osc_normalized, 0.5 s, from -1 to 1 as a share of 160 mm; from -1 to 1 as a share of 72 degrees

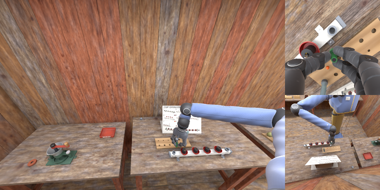R 562 -432 119, 1 -1 -100, 82 57 0, 2, tips 0 -14 176, 15 10 178, -15 11 178. Base. Camera 144 -30 884, 85 -20 -50, -23 -97 0

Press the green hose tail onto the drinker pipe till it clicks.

[-0.196, 0.209, 0.009, 0.000, 0.000, 0.000, 1.00, 0.000, 0.000, 0.000, 0.000, 0.000, 0.000, 0.000, 0.000, 0.000, 0.000, 0.000, 0.000]
